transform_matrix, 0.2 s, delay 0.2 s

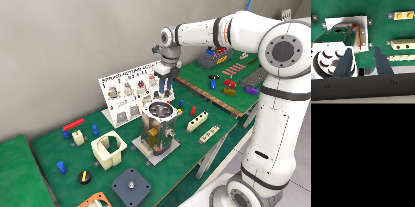R 526 -2 1026, -1 1 -100, 20 -98 -1, 38. Base. Camera 59 390 1451, 61 -46 -65, -54 -84 8
matrix: 0.980 0.200 -0.012 0.526 0.201 -0.980 0.007 -0.002 -0.011 -0.009 -1.000 1.026; gripper: 0.038
base: 0.000 0.000 0.000

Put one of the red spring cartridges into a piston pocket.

matrix: 0.981 0.192 -0.005 0.595 0.192 -0.981 0.003 -0.072 -0.005 -0.004 -1.000 0.985
